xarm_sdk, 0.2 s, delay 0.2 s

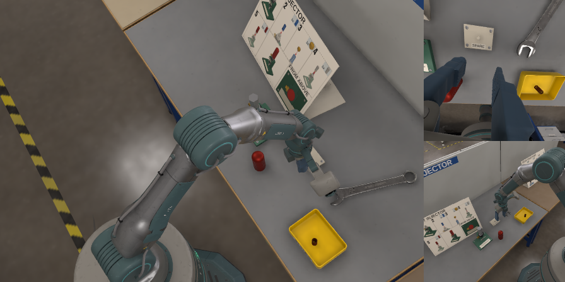R 566 154 113, 2 -7 -100, 6 -100 7, 55. Base. Camera 347 -415 1680, -1 43 -90, 94 -31 -16
arm.set_servo_cartesian([565.6, 153.8, 112.9, 176.0, -0.9, 3.7])
arm.set_gripper_position(515)
base.move(0.0, 0.0, 0.0)

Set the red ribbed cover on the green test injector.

arm.set_servo_cartesian([477.1, 209.5, 121.6, 179.2, -0.4, 8.9])
arm.set_gripper_position(548)
